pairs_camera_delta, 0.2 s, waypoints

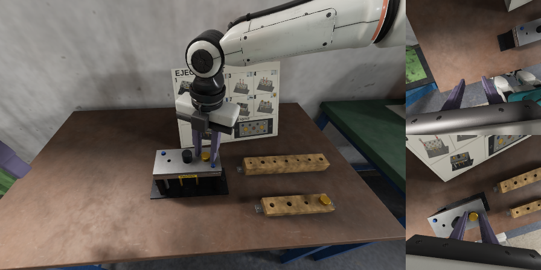R 8 51 448, 0 71 70, 91 30 -30, 34. L -357 59 292, 0 71 70, 100 7 -7, 50. Base. Camera 507, 0 -71 -71

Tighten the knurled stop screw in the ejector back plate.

R: position x=+0 y=+0 z=+0 rotation rx=+0.0 ry=-19.1 rz=-19.1 | L: grip=+1 | base forward=+0 left=+0 turn_left=+0.0
